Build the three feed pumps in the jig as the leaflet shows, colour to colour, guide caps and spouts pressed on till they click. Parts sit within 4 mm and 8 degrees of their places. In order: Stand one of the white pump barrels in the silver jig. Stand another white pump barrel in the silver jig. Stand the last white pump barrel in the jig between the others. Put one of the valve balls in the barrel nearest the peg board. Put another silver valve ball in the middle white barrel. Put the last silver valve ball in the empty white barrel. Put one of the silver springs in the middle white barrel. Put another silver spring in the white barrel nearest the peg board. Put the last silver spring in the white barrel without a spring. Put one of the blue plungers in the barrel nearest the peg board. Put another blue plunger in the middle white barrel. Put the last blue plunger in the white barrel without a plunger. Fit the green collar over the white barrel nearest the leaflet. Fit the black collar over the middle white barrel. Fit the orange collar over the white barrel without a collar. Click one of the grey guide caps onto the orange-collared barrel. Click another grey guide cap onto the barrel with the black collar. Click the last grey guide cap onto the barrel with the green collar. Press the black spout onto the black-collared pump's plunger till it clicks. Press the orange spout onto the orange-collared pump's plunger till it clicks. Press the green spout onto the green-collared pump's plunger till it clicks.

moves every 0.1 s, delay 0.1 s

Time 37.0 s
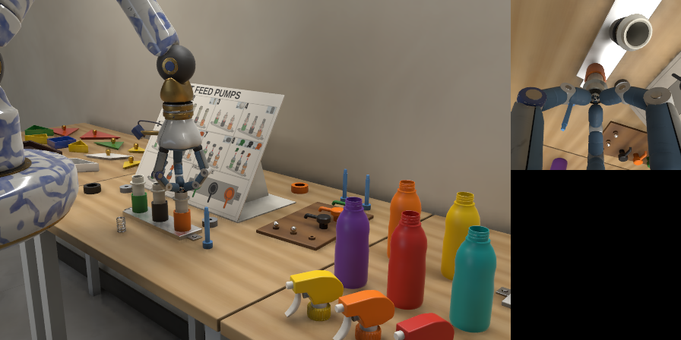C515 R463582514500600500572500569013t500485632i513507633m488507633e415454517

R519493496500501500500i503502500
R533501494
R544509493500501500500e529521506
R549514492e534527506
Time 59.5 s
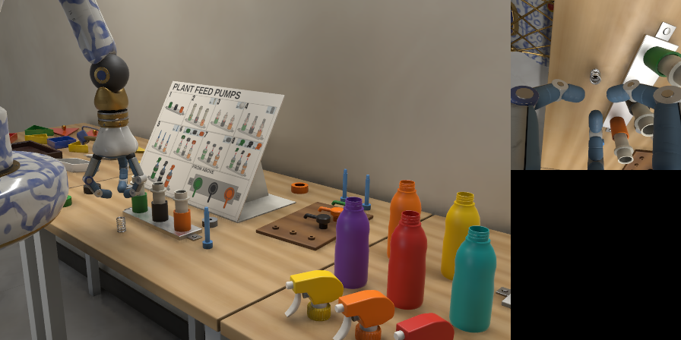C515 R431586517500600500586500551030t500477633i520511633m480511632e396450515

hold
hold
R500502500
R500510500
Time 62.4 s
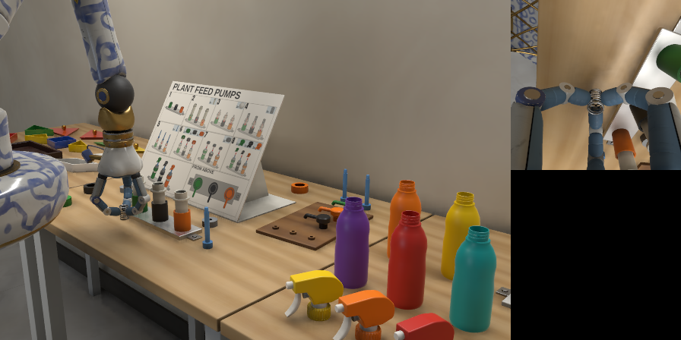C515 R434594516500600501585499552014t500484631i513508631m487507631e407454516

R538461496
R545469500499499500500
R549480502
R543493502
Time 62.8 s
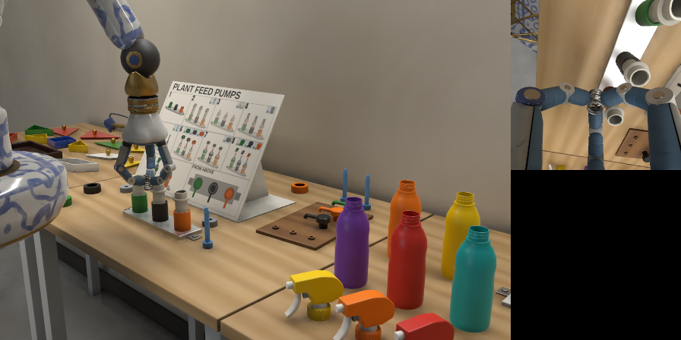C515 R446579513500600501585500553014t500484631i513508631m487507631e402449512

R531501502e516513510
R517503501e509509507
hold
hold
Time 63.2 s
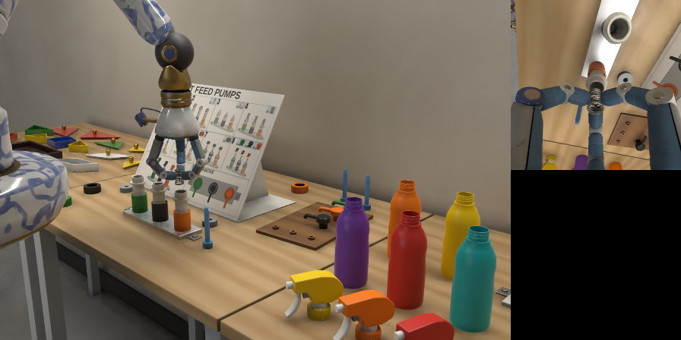C515 R463576513499600500585501553014t500484631i513508631m487507631e408453515

hold
R500507500501500499500
R500513500
R500514499
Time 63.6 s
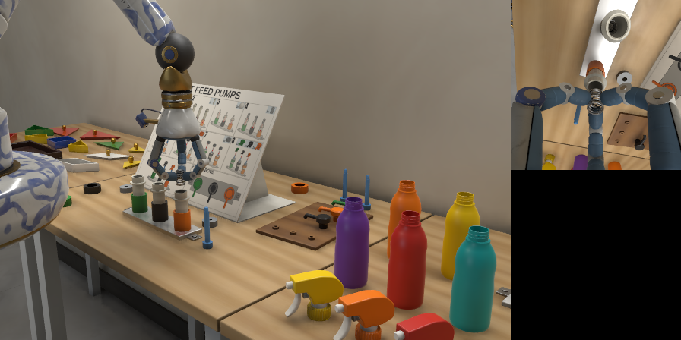C515 R463577513500600500585500553014t500484631i513508631m487507631e409454515

R500510500
R500505500
hold
hold
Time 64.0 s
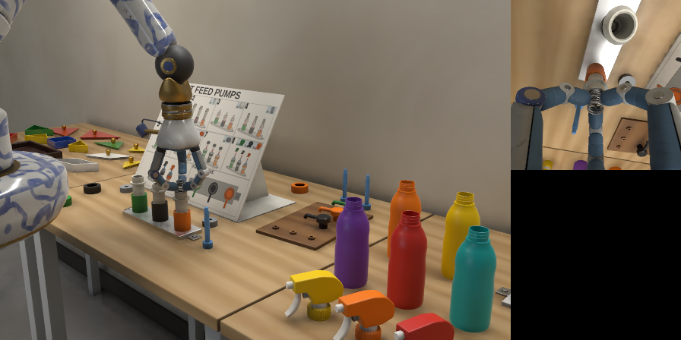C515 R463582513501600501585499553014t500484631i513508631m487507631e412456516

Rt500502499i497498498m504498498
R500499500t500501499i499499499m501499499
Rt500499500i501500500m499500500
R500498500t500499500i501501500m499501500
R499494501t500498500i501501500m499501500
R498489502t500497500i502501500m498501500
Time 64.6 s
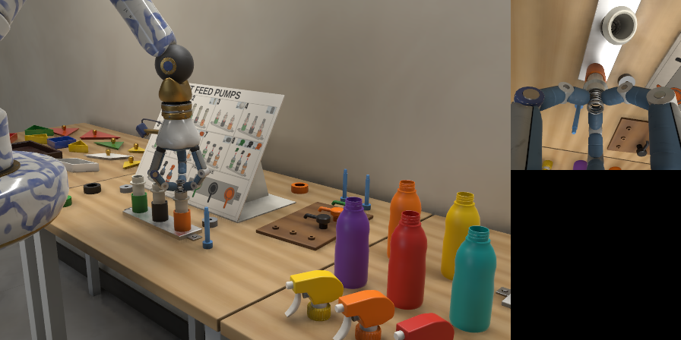C515 R463582513501600501585499553017t500483632i514508632m486508632e412456516

R494489509500499500500t500495500i505503500m496503500
R489492517500498500500m496503500
R483494526500497499500t500497501
R480495530500497499500i502501501m498501501e476500509
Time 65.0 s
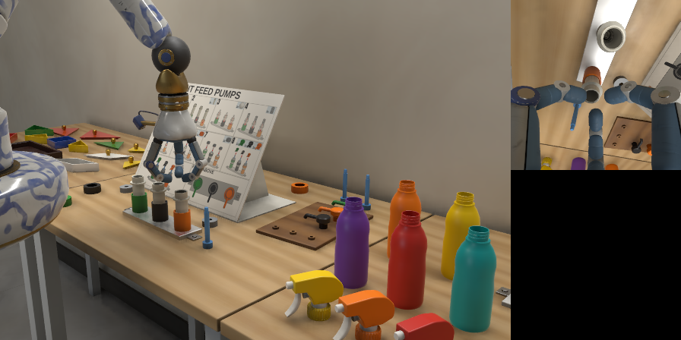C515 R460578517501600501584499554026t500478632i518510632m482510632e407453515

R482496527500498500500
R487497521
R494499511500499500500
R498500503
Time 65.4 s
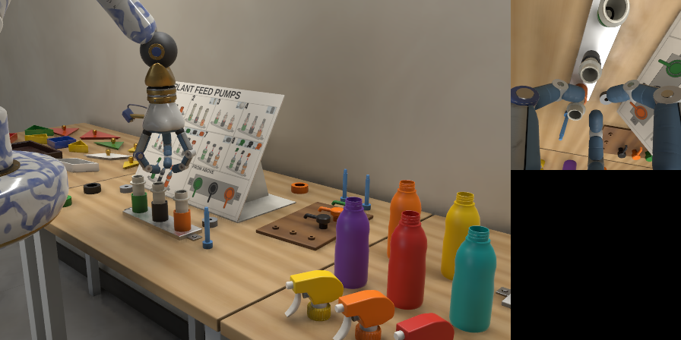C515 R453576528501600500582499557029t500477633i520511633m481511633e398453519

hold
hold
B503500500
B510500500
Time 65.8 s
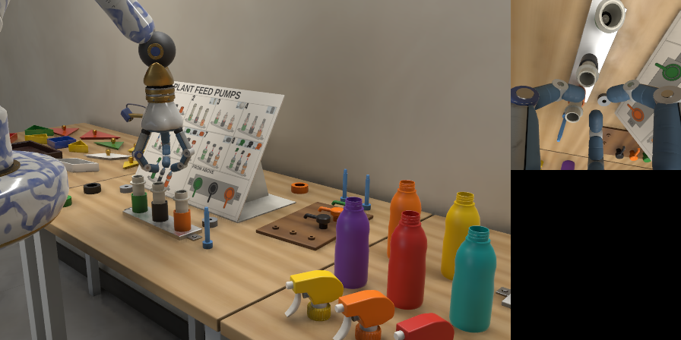C515 R453576529502600501582498558029t500477633i520511633m481511633e398453519

B520500500
B529500500
B534500499
B536500499
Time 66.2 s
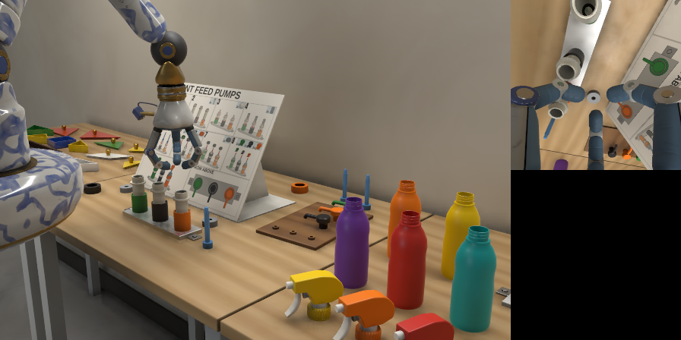C515 R459576536502600501582498558029t500477633i520511633m481511633e403453524

B532500500
B525500500
B515500500
hold
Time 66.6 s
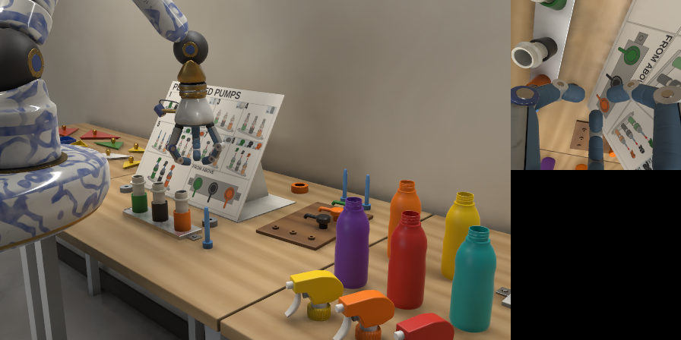C515 R469576544502600500582498557029t500477633i520511633m481511633e413453533

hold
hold
hold
hold
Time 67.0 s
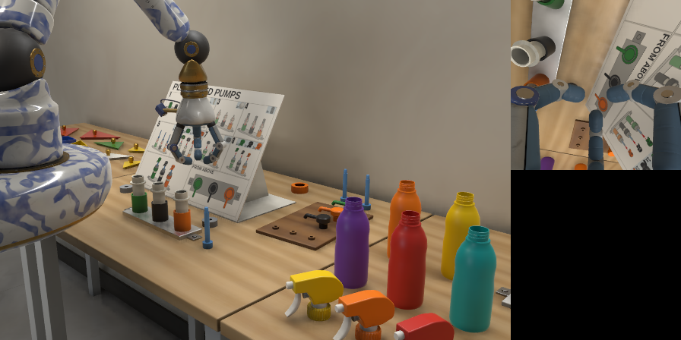C515 R469576545502600501582498557029t500477633i520511633m481511633e414453534

hold
R489499509500499500500
R477499520500498500500
R466498530500497499500
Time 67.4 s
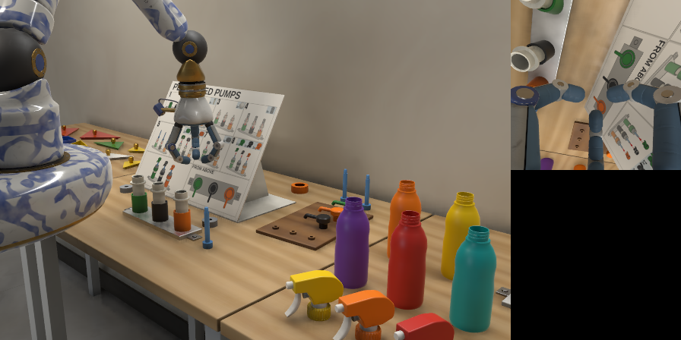C515 R466576547502600501581498558029t500477633i520511633m481511633e413453534

R460498535499496499500
R457498538499494499500e464504506
R457498540499493500500e465506506
R458499540500493500500e468508506
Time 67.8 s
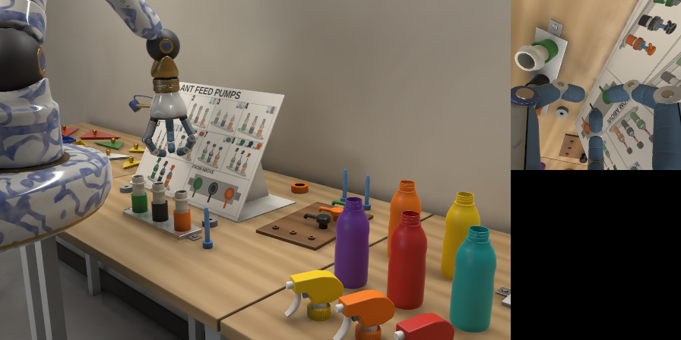C515 R450575562503600499577498564029t500477633i520511633m481511633e400454536

R459499540500493499500
R460500540500493499500
R460500542499493499500
R461502542499493500500
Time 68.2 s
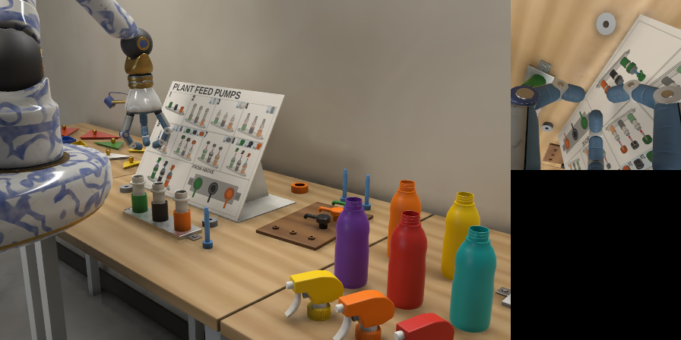C515 R433575580505600499570497571029t500477633i520511633m481511633e386458539

R463502543499492500500
R465503545500492500500e482523513
R468505547500492499500
R472508549500492499500
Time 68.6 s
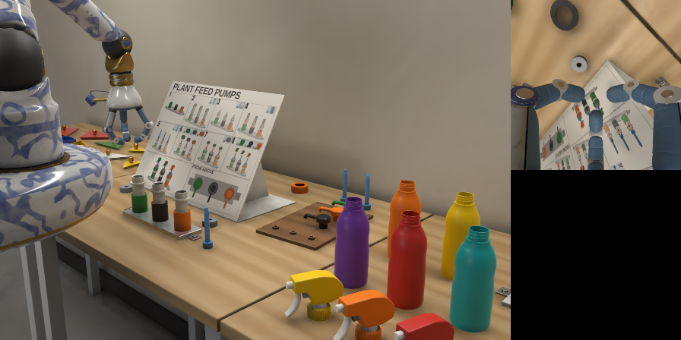C515 R418576599506600497562498579029t500477633i520511633m481511633e378466544

R478510551500492500500
R488513551500493500500
R500515549500494500500
R518518541500494500500
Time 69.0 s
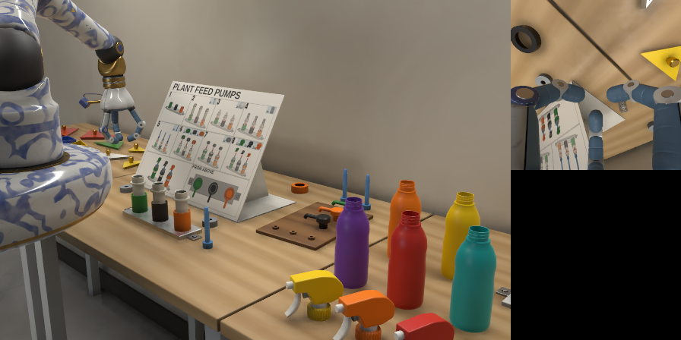C515 R410580620508600496553499585029t500477633i520511633m481511633e377481553

R534520531500494500500
R546521519501494500500
R551521511501495500500
R544518504501496500500
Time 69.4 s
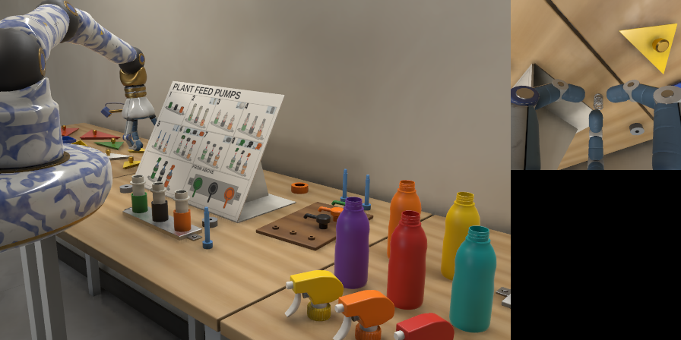C515 R424589632509599495545500589029t500477633i520511633m481511633e391499561

R533516501
R517509500
hold
R501500500
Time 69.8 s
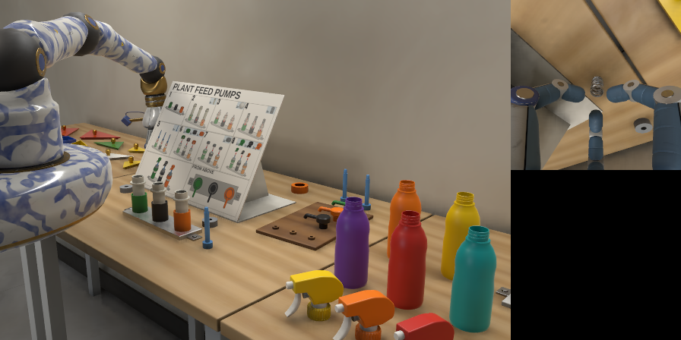C515 R435594632509599496543500590029t500477633i520511633m481511633e402506562

hold
R501501500
R502509500
R503517500
R502520500
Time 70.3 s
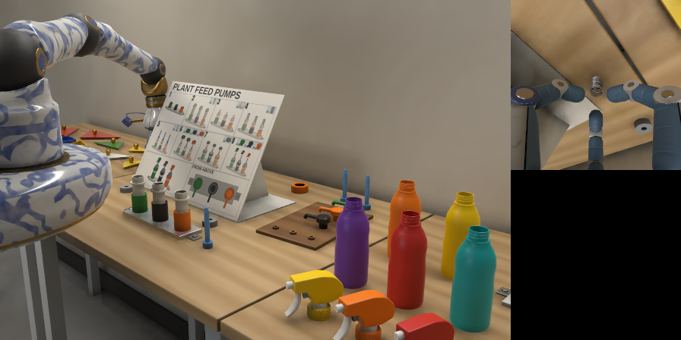C515 R436596632509599496543499590029t500477633i520511633m481511633e402507563

R501517500
R500510500
hold
hold
